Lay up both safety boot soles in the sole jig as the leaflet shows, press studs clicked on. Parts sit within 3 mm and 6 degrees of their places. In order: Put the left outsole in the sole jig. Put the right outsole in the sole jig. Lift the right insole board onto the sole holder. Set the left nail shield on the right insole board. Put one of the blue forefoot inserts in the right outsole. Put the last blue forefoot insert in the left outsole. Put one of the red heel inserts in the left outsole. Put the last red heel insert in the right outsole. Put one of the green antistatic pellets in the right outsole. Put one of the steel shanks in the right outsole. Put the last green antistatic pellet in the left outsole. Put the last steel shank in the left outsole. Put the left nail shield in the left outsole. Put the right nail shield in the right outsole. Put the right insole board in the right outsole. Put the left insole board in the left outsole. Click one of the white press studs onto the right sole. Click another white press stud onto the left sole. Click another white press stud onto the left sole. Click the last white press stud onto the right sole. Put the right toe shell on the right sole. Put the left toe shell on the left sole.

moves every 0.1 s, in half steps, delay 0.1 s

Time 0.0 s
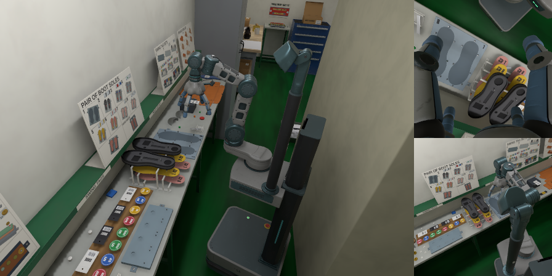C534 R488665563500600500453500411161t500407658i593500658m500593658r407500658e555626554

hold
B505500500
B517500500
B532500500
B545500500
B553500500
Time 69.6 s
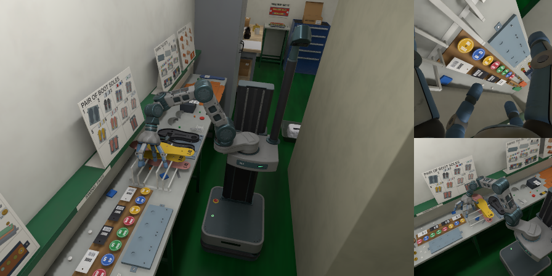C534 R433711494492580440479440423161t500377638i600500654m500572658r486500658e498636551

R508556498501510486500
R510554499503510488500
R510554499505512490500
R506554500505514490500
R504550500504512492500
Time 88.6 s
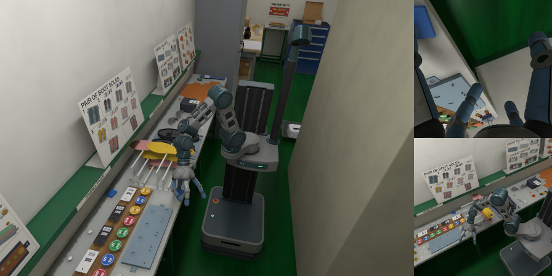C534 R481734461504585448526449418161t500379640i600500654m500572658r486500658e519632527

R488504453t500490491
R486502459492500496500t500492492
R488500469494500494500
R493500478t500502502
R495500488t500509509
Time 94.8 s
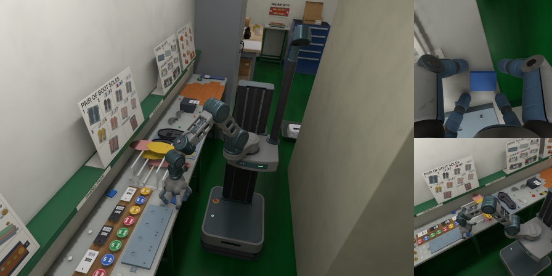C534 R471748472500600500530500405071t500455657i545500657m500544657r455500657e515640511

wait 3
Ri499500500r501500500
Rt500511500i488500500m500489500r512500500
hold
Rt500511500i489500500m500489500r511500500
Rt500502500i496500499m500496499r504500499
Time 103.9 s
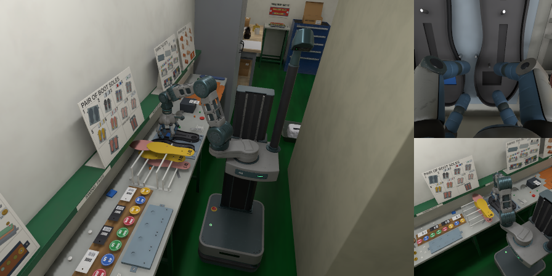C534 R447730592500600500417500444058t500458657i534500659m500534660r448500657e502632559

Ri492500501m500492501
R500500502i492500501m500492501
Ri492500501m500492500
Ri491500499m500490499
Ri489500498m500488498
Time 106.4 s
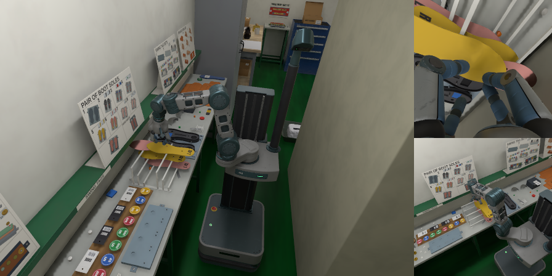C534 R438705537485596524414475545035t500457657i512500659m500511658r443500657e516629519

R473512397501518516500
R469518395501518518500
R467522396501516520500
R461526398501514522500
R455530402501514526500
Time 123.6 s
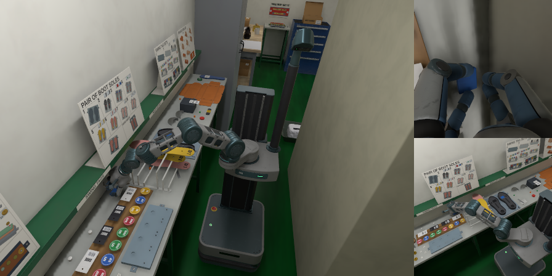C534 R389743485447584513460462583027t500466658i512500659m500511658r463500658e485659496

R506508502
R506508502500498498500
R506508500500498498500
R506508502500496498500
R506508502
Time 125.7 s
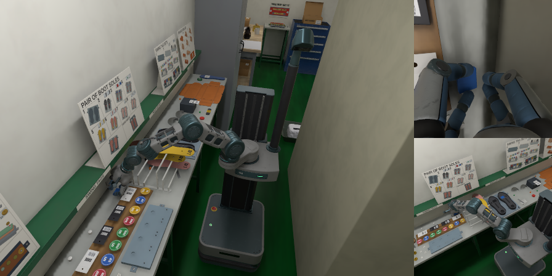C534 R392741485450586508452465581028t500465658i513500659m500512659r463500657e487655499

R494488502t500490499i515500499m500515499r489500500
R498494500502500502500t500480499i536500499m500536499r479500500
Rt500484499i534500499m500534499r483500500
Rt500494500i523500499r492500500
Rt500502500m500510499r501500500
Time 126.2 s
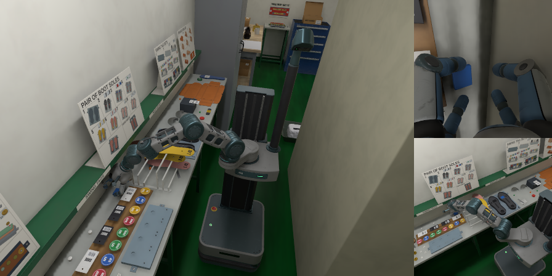C534 R391739486448585510453462580080t500446657i545500658m500545658r444500657e487655498

Rt500504500r506500500
hold
hold
hold
R498510500
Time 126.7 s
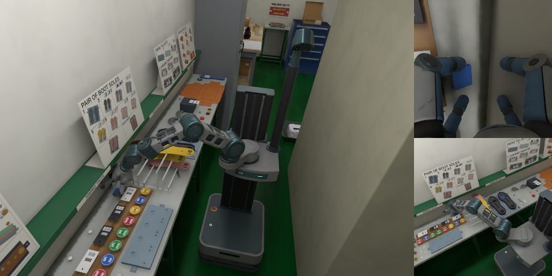C534 R391739486448585510453462580082t500450657i550500658m500550657r449500657e487655498

R496518500498498500500
R494522500
R496518502
R498512500
hold
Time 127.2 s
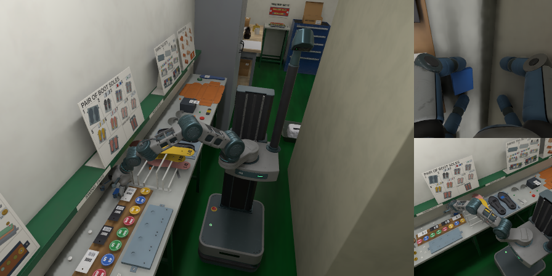C534 R390743486448585508453463580081t500450657i550500658m500550657r450500657e486657499

hold
Rt500511500i488500499m500488500r511500500
Rt500512500
R500504500500500500500t500507500i493500500m500492500r507500500
Rt500501499i496500499m500497499r503500499
Rt500501499i497500499m500498499r504500499
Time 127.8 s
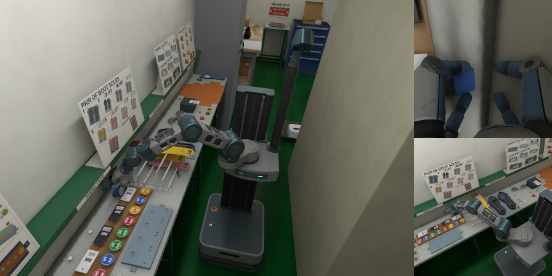C534 R390743486448585508452463580063t500459658i540500657m500540658r458500657e485657499

Rt500505499i494500499m500495499r508500499
Rr507500499
R500500500
hold
hold
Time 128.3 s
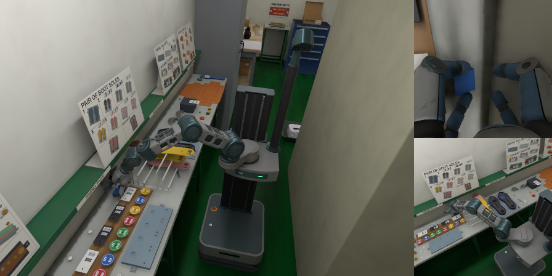C534 R390744486448585508452463580058t500459657i535500656m500535656r459500657e486657499

R502492500
R506480500
R518464497
R530454494
R548446490
R564442489500504500500
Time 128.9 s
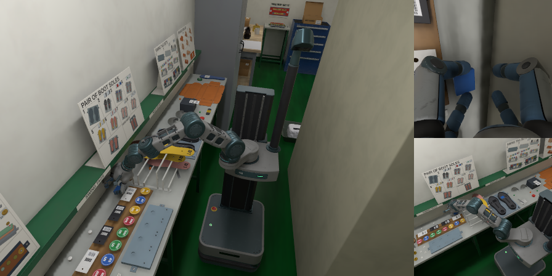C534 R394736485448585508452463580057t500459657i534500656m500535656r459500657e492650499

R575440488500508498500
R582440492500512498500
R584442494502516498500
R586444494502518500500
R590448491500520500500
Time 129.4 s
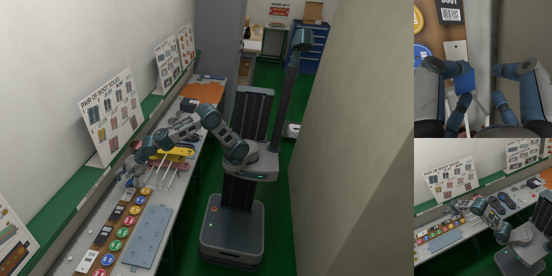C534 R414721483449585513459463584057t500459657i534500656m500535656r459500657e512637497

R594454495500524498500
R596466499500532498500
R598480499502536498500
R600496501502540498500
R600514503502542498500
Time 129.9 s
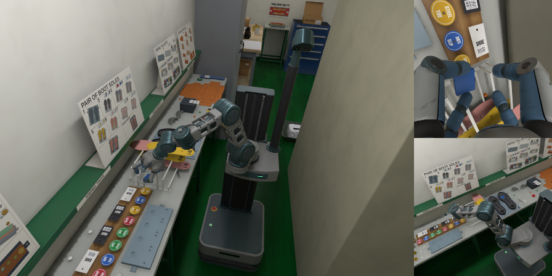C534 R439712482454585524481464591057t500459657i534500656m500535656r459500657e529632494

R590538503502540500500
R578562502502534500500
R560580503500528500500
R548588502500522498500
R540590502500518498500
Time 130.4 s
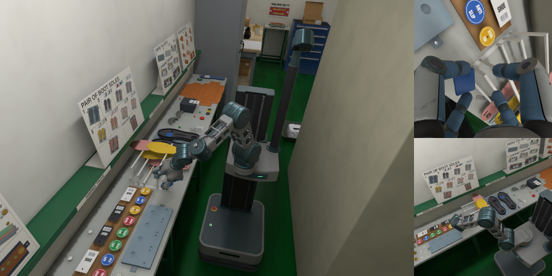C534 R459725483463585537510464593057t500459657i534500656m500535656r459500657e534634487

R536586500500516498500
R524568501500510500500
R510546501
R502522502
hold
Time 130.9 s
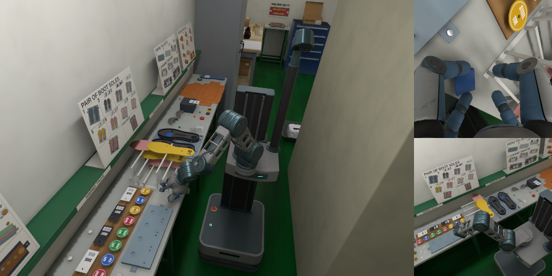C534 R466743484467585541518463591057t500459657i534500656m500535656r459500657e530639481

hold
R500500498
hold
Rt500503499i501500500m500501500r506500499
Rt500500499i505500500m500504500r502500499
Rt500497500i509500501m500508501r498500500
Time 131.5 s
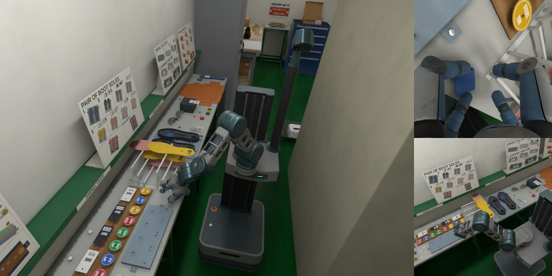C534 R466743483467585541518463591059t500459657i536500656m500536656r459500657e530639481

Rt500496500i509500501m500509501r496500500
Rt500497501
hold
R500490500
R500470500500498498500
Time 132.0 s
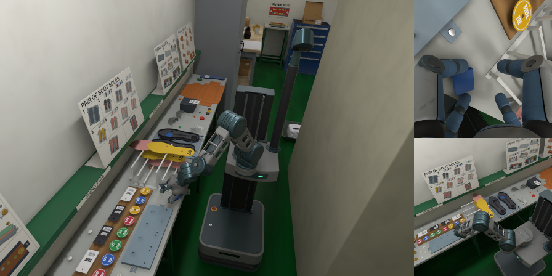C534 R466743483467585541518463591072t500454658i544500657m500545657r455500657e531639481

R502460500500486494500
R504464500499472488500
R504472500499458484500
R502476500497446478500
R502480498497440476500
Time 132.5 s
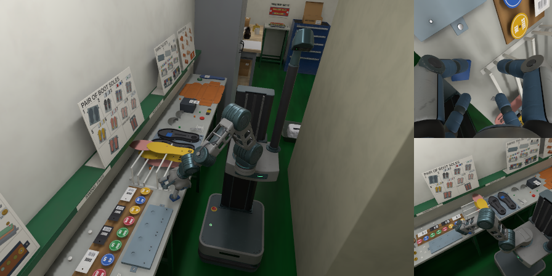C534 R467734483467589530487464592072t500454658i544500657m500545657r455500657e536632490

R502488498497440476500
R504494496499440476500
R504498498499438474500
R502500498497438474500
R502502498497440474500
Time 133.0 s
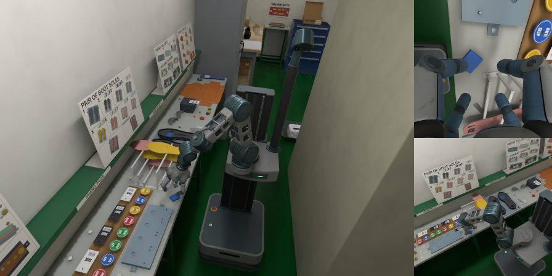C534 R468733481476596512433475570072t500454658i544500657m500545657r455500657e536629500

R502508496497440474500
R502514494497440476500
R502520496497442476500
R502524496497444478500
R502524498497454482500
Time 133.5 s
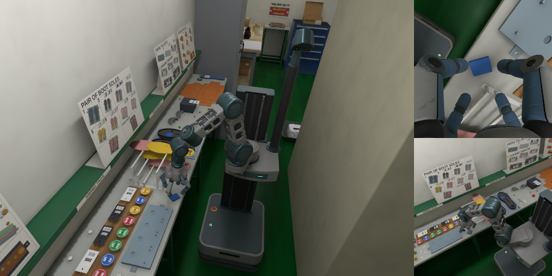C534 R469737480494600501403493525072t500454658i544500657m500545657r455500657e526630504

R500518498497470486500
R502510500500484492500
hold
R500500500
hold
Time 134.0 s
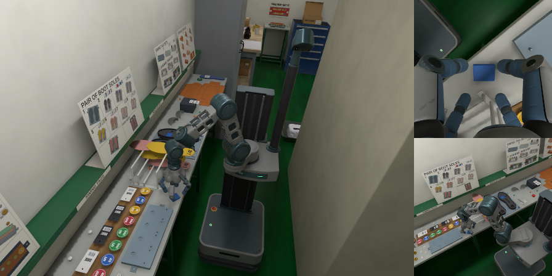C534 R469739480500600500401500511072t500454658i544500657m500545657r455500657e522631504

hold
R498518498500500500500
R498536498500498500500
R498542498
R500534498
R502520500
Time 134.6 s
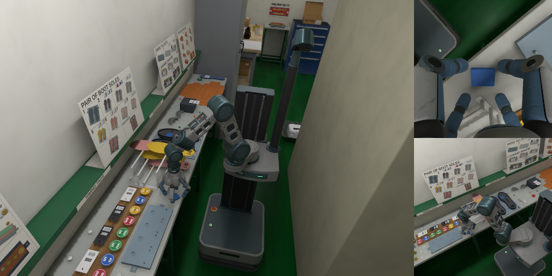C534 R469746479500600500400500510072t500454658i544500657m500545657r455500657e517633502

hold
hold
Rt500507499i495500500m500494500r506500500
Rt500513499i489500500m500488500r512500500
Rt500513500i489500500m500488500r512500500
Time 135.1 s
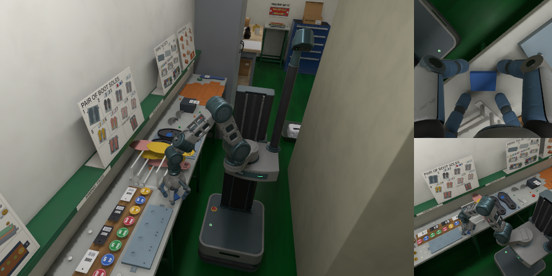C534 R469747479500600500400500510061t500461657i540500657m500540657r459500657e517633501

Rt500501500i497500500m500497500r503500500
Rt500502499i495500498m500495498r505500498
Rm500494498
Rt500505499i493500498m500492498r507500498
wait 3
R498480502
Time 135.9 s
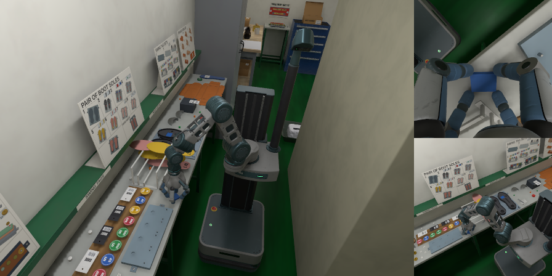C534 R469747479500600500400500510051t500466657i536500657m500536657r464500657e517633501

R498458506500498500500
R497436524500496500500
R494424542500492500500
R491412563500488500500
R490402573500486498500
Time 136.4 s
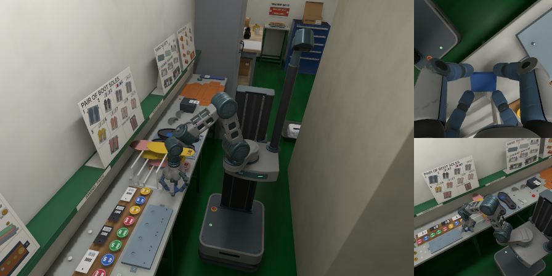C534 R468733485499600499400499506051t500466657i536500657m500536657r464500657e526628509

R490398581500486498500
R488402587502484498500
R485418599502482500500
R484438611502480500500
R482462623500478498500
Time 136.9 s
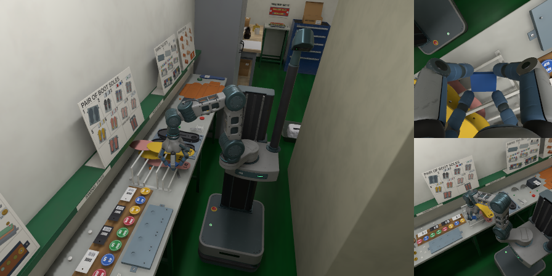C534 R465710508499600499400499491051t500466657i536500657m500536657r464500657e535626520

R483480629500476498500
R483492631502476498500
R483500629502476500500
R479508629502476500500
R474516627502478500500
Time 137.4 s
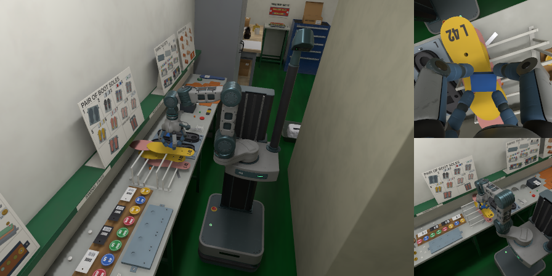C534 R461706541500600499405499470051t500466657i536500657m500536657r464500657e529626530

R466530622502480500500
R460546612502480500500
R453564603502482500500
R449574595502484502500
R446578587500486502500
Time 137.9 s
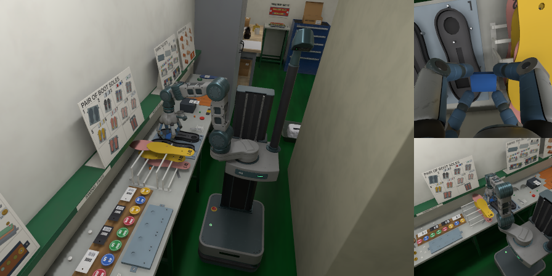C534 R451717571501600499412500453051t500466657i536500657m500536657r464500657e511628547

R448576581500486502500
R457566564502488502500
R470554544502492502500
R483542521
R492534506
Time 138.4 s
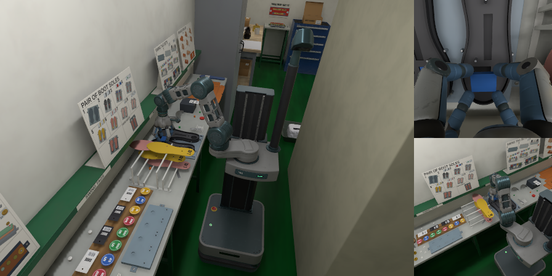C534 R441734588501600499417500445051t500466657i536500657m500536657r464500657e496635560

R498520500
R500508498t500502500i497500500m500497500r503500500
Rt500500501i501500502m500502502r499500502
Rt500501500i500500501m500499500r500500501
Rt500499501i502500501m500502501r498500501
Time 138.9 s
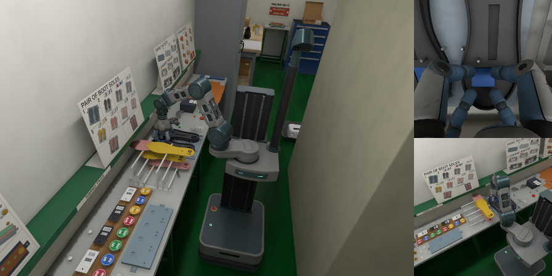C534 R440738588500600500417500445041t500470657i530500657m500530657r470500657e495635560

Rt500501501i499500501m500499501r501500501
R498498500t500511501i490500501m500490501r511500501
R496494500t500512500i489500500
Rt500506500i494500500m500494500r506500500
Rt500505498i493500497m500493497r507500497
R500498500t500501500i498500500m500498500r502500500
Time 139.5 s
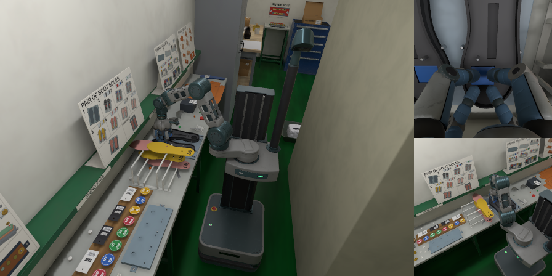C534 R440737588500600500417500445019t500481657i519500656m500519656r481500657e495635560

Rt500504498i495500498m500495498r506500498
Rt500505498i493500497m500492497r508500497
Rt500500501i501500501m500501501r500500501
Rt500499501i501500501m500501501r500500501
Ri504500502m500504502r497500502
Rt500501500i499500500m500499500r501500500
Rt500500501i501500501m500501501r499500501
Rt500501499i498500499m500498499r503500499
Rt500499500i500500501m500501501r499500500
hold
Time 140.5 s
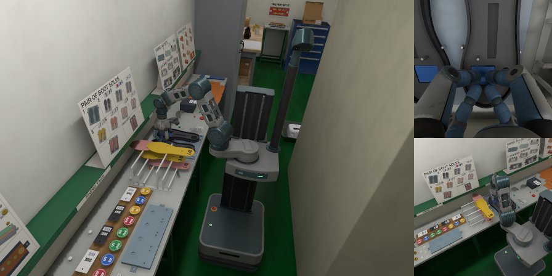C534 R440737588500600500417500445015t500483657i517500657m500517657r484500657e495635560

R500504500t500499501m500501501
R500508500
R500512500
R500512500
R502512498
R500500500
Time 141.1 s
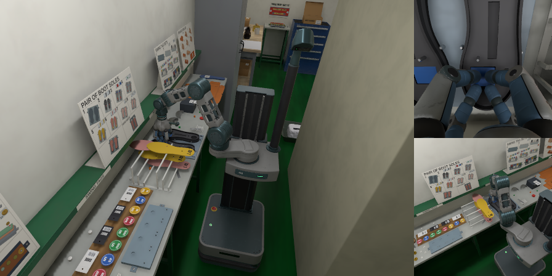C534 R440739588500600500417500445016t500482658i518500658m500517657r483500657e494636560

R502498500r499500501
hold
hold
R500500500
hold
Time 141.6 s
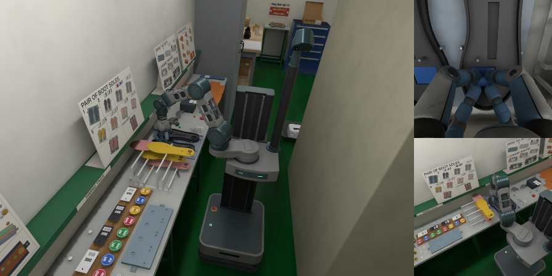C534 R440739588500600500417500445017t500482658i518500658m500518658r483500658e495636560

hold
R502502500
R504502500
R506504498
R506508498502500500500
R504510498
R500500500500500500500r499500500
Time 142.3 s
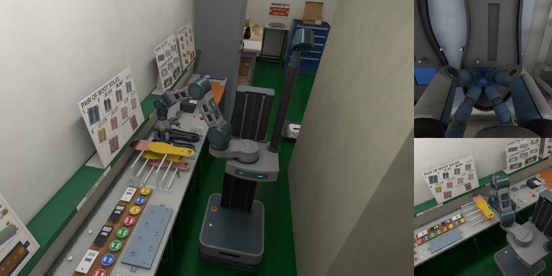C534 R440739588499600501417500445016t500482658i518500658m500517657r483500657e495635560

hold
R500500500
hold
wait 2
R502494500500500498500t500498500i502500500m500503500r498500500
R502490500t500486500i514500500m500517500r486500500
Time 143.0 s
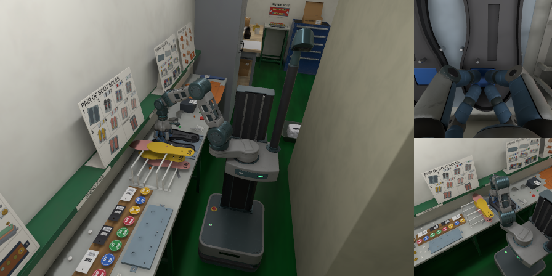C534 R441739588500600500417500445016t500482658i518500658m500517657r482500657e495635560

Rt500478500i522500500m500523500r478500500
Rm500519500
Rm500510500
hold
hold
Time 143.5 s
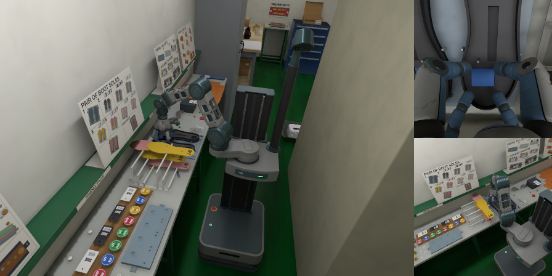C534 R441738588500600500417500445061t500460658i539500658m500540658r460500657e496635560

R500506500
R500512500500498500500
R500514500
R500514500
hold
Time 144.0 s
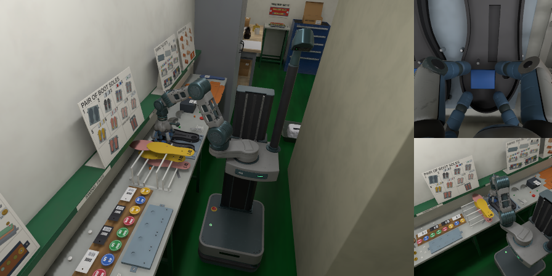C534 R441740588500600500417500444061t500460658i540500658m500540658r461500657e495636560

R500506500
hold
R500504500498500500500r498500501
hold
Rr497500501
Rt500505500i494500500m500494500r504500501
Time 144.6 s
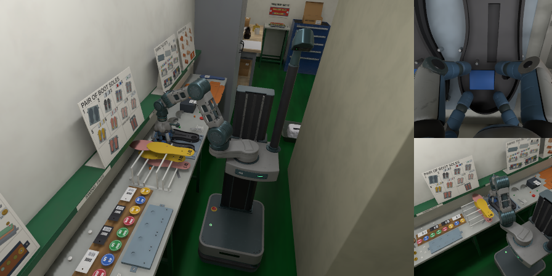C534 R440740588500600500417500444060t500461657i540500658m500540658r462500657e494636560

hold
Rt500505500r505500500
Ri496500499m500496499r504500499
Rt500505499i493500498m500493498r507500498
Rt500501500i499500500m500499500r501500500
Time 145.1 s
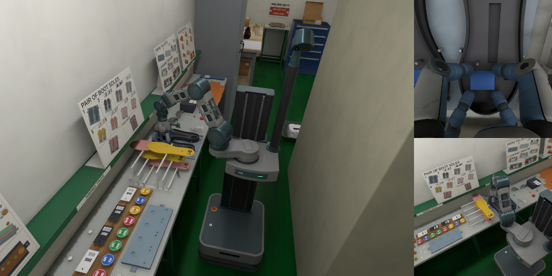C534 R441741588500600500417500444049t500466657i533500657m500534657r466500657e494636561

hold
hold
hold
Rt500493500i507500500m500508500r492500500
Rm500509500r491500500
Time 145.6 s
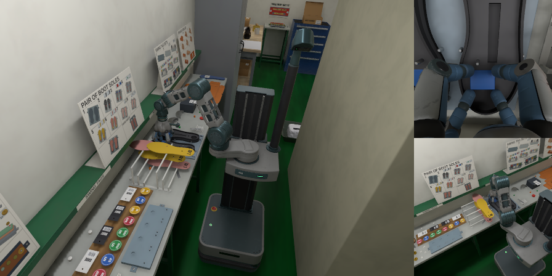C534 R441741588500600500417500444047t500467657i533500657m500533658r467500658e494636561

Rm500507500
Rm500502500r496500500
Rm500499500
hold
hold
R502482504t500505499i492500498m500492498r506500499
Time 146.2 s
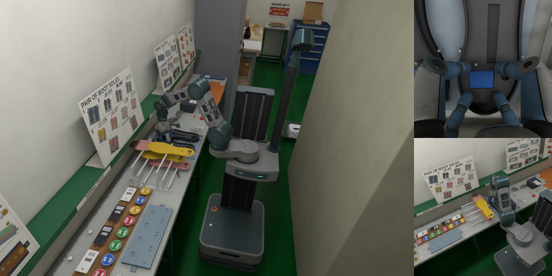C534 R441741588500600500417500444060t500461657i539500657m500540658r461500657e494636560

R505468510t500515495i477500492m500477492r523500492
R515466523t500525490i464500483m500464483r537500483
R526478541t500521491i470500485m500470485r531500485
R531490551t500488505i517500507m500517507r483500507
R520496533
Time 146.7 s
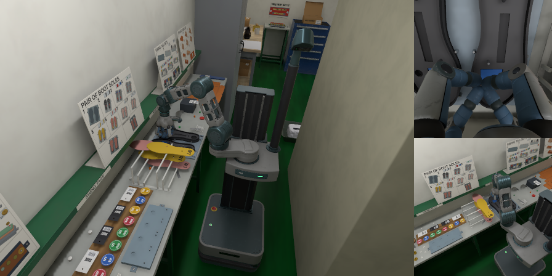C534 R445735596500600500417500444013t500481650i512500647m500513648r488500648e499634563

hold
hold
R511500519
R526500543m500501500
R548500574
